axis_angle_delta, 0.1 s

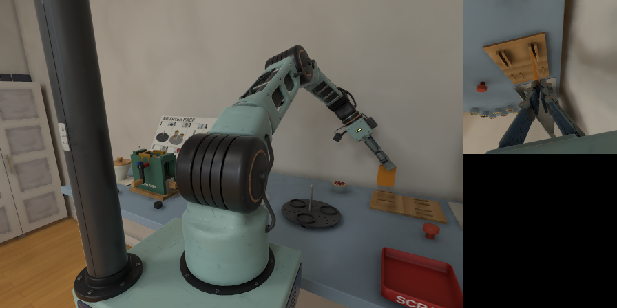R 678 -273 126, -2 -64 -77, 100 -4 0, 5. Base. Camera -260 -163 373, 86 45 -25, 46 -89 -2

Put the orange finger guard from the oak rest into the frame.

position: -1.4 2.7 3.2; rotation: 0.00 0.00 1.00 10.8; gripper: 0.0
